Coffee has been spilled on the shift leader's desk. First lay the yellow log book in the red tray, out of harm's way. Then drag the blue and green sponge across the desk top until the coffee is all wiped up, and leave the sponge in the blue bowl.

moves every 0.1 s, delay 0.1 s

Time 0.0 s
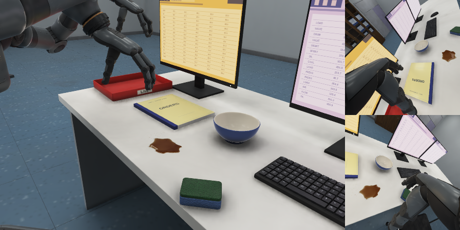C525 R475551413500600500599500487096t517487622i529606624m506607625r482607621e426513331 L465536516500600499401500513096t517513622i529394623m506393625r482393621e376546540

hold
R500498500 L500498500
R500493500e500493500 L500493500e500493500
R500486500e500486500 L500487500e499486500
R500481500e500481500 L499481500e500481500
R499477499e500479500 L499476500e502479500
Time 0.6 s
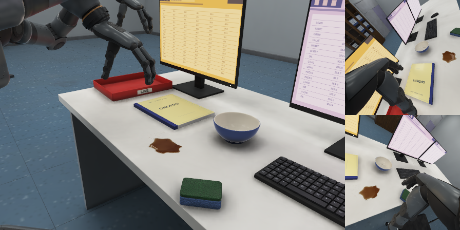C525 R475546413500600500599500487096t517487622i529606624m506607625r482607621e426510331 L465532516500600499401500513096t517513622i529394623m506393625r482393621e376543540

R499473499e500477500 L500473500e503476501
R500478500e500479500 L500478499e501478500
R500480500e500479500 L500479499e500480500
R500480500e500479500 L500479500e500479500
R500479500e500480500 L500480500e500480500
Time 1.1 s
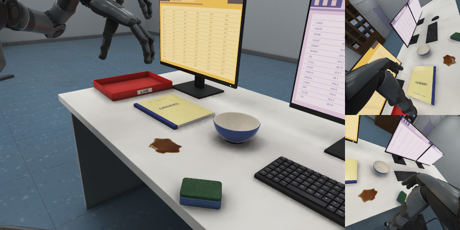C525 R475534413500600500599500487096t517487622i529606624m506607625r482607621e426498331 L465519515500600499401500513096t517513622i529394623m506393625r482393621e377531540

R500481500e500481500 L500482500e499481500
R500482500e500481500 L500482500e499481500
R500482500e500481500 L500481500e500481500
R500481500e500481500 L499480500e500481500
R499481500e500481500 L499481500e500481500
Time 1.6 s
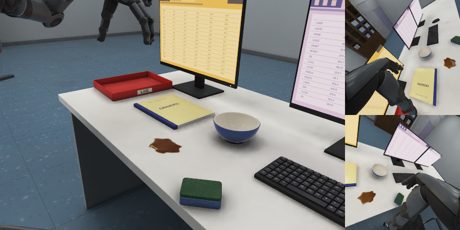C525 R475523413500600500599500487096t517487622i529606624m506607625r482607621e426487331 L465508516500600499401500513096t517513622i529394623m506393625r482393621e377520540

R499481500e500482500 L500482500e500482500
R500483499e500483500 L500483500e500483500
R500486499e500484499 L500485500e499484499
R500491500e500487499 L500490499e497488499
R500496500
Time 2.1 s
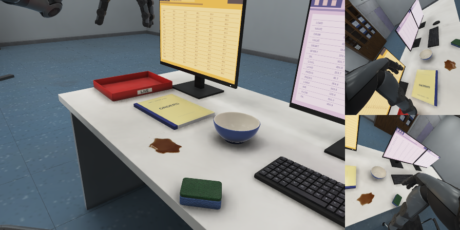C525 R475514413500600500599500487096t517487622i529606624m506607625r482607621e426477331 L465499516500600499401500513096t517513622i529394623m506393625r482393621e377510540

R500499500
hold
hold
hold
L503506499500498500500
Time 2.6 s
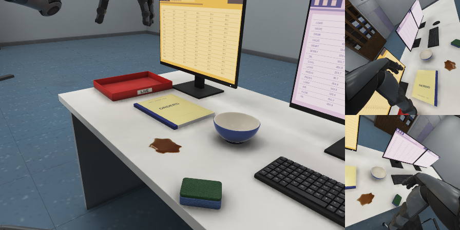C525 R475514413500600500599500487096t517487622i529606623m506607625r482607621e426475331 L465499515500600499401500513096t517513622i529394623m506393625r482393621e376508540

L507515499500495500500
L514526498500492500500
L519536497500489500500
L522543495500487500500
L523546495500486499500
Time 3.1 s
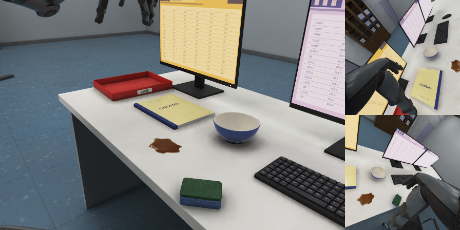C525 R475513413500600500599500487096t517487622i529606624m506607625r482607621e426475331 L472512514500600499400500499096t517513622i529394623m506393625r482393621e375510540

L523546496501486499500
L523546496501486499500
L524546496500486499500
L524546496500486499500
L524546496500486499500
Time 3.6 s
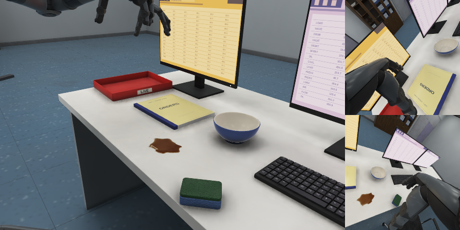C525 R475513413500600500599500487096t517487622i529606624m506607625r482607621e426475331 L484538512499600499404499473096t517513622i529394623m506393625r482393621e378510539

L524546497500486499500
L524546497501485499500
L523546496501485499500
L522546496500486499500
L521546496500488499500
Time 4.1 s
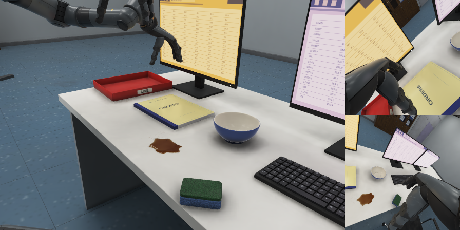C525 R475513413500600500599500487096t517487622i529606624m506607625r482607621e426475331 L497564509499600500415499448096t517513622i529394623m506393625r482393621e391519533

L516545497500491499500
L511543498500494499500
L505541500e505513488
L501537501e501510492
L500527501e500508494
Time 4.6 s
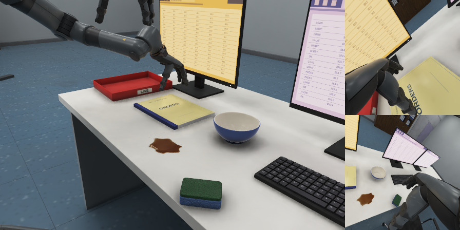C525 R475513413500600500599500487096t517487622i529606624m506607625r482607621e426475331 L504588508500600500422500438096t517513622i529394623m506393625r482393621e398531523

L500517500
L500508500
hold
hold
hold
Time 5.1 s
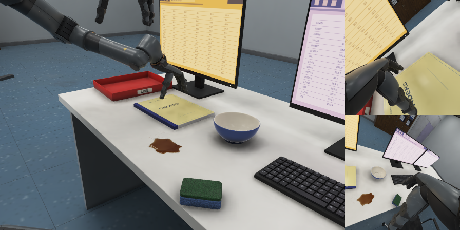C525 R475513413500600500599500487096t517487622i529606624m506607625r482607621e426475331 L504594508500600500422500438096t517513622i529394623m506393625r482393621e398533521

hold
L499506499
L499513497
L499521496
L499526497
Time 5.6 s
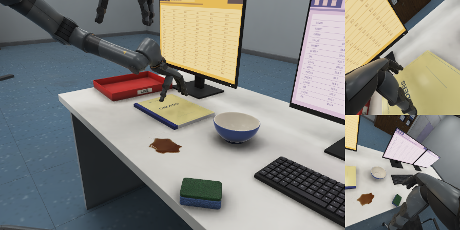C525 R475513413500600500599500487096t517487622i529606624m506607625r482607621e426475331 L503598507500600500422500438096t517513622i529394623m506393625r482393621e398534520

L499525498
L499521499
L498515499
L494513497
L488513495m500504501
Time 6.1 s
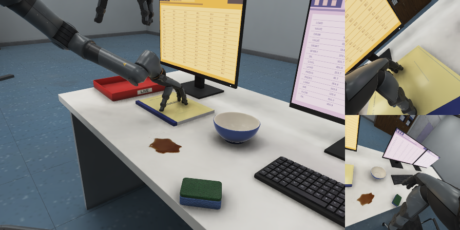C525 R474513413500600500599499487096t517487622i529606624m506607625r482607621e426475331 L503607507502600501422502438096t517512622i529394623m506389623r482393621e398538516

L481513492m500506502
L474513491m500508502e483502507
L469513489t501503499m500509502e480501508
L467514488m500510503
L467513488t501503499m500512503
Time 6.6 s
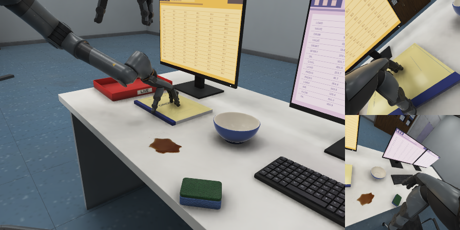C525 R475513413500600500599500487096t517487622i529606624m506607625r482607621e426475331 L493607502502600501422502438096t517512622i529393623m506384622r482393621e392538519

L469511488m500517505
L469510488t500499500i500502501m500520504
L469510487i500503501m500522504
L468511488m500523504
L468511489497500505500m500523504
